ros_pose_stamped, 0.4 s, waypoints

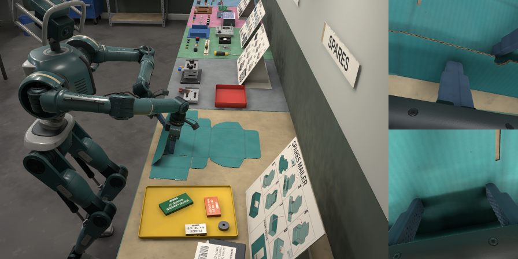R 499 -59 16, -18 0 -98, -1 -100 0, 85. L 449 64 45, 51 -10 -86, -1 -99 11, 0. Base. Camera 691 -1364 944, -6 84 -54, 100 7 0
right_pose: {position: {x: 0.4991, y: -0.0587, z: 0.0163}, orientation: {x: -0.996, y: 0.004, z: 0.089, w: 0.000}}
right_gripper: {position: 0.0847}
left_pose: {position: {x: 0.4491, y: 0.0636, z: 0.0450}, orientation: {x: 0.963, y: 0.011, z: 0.262, w: 0.055}}
left_gripper: {position: 0.0000}
base: {forward: 0.0000, left: 0.0000, turn_left: 0.000}

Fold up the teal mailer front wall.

right_pose: {position: {x: 0.4984, y: -0.0598, z: 0.0063}, orientation: {x: -0.996, y: 0.001, z: 0.089, w: -0.003}}
right_gripper: {position: 0.0850}
left_pose: {position: {x: 0.4361, y: 0.0662, z: 0.0669}, orientation: {x: 0.961, y: 0.012, z: 0.271, w: 0.054}}
base: {forward: 0.0004, left: 0.0007, turn_left: 0.000}
